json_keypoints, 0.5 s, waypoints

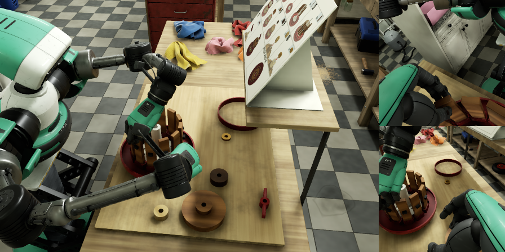R 540 -235 241, -48 33 -81, 58 81 -1, 28, tips 15 17 125, 15 77 126, 6 43 74, -10 40 66, -21 39 60. L 423 -75 177, -19 10 -98, 52 85 -1, 7, tips 15 -34 124, 23 -56 126, 6 -56 125, -10 -43 55, -22 -42 50. Base. Camera 652 -749 826, -8 75 -66, 99 10 -1
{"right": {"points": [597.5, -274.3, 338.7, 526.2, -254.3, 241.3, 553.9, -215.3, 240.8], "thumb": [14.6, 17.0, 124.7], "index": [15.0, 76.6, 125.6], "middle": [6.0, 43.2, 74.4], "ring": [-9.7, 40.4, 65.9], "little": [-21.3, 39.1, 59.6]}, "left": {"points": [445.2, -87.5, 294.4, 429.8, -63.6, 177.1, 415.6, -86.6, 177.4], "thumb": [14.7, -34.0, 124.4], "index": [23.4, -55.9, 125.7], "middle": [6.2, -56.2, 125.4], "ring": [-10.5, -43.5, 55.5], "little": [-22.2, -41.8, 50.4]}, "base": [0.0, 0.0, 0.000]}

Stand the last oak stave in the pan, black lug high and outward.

{"right": {"points": [597.4, -274.3, 338.8, 526.2, -254.2, 241.4, 553.8, -215.3, 240.8], "thumb": [14.7, 17.4, 124.7], "index": [14.9, 76.5, 125.6], "middle": [6.0, 43.3, 74.6], "little": [-21.0, 39.2, 59.1]}, "left": {"points": [444.7, -87.6, 283.3, 427.5, -66.7, 166.0, 417.0, -83.8, 166.2], "thumb": [16.9, -49.8, 118.6], "index": [22.1, -47.9, 122.6], "middle": [6.0, -48.7, 121.2], "ring": [-10.7, -43.7, 55.3], "little": [-21.7, -41.8, 50.3]}}
